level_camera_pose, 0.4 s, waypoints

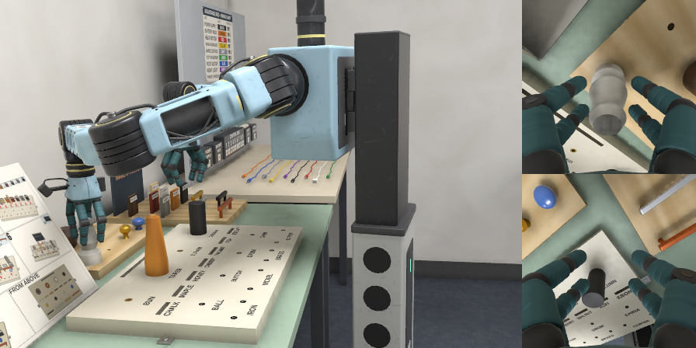R -210 285 1416, 0 100 0, 74 0 67, 47, tips 19 -31 131, 19 32 131, -19 31 131, -19 -31 131. L -397 351 1161, 0 100 -1, -58 0 82, 47, tips 19 31 131, 19 -31 131, -19 -32 131, -19 32 131. Base. Camera 1238, -1 19 98, 100 4 0
R447571604500600500574500567047t500500500i500500500m500500500r500500500 L401588540500600499442500582047t500500500i500500500m500500500r500500500 B500500500

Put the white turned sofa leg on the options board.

Ri500501500m500501500r500499500 L401590540500600500444500583047t500501500
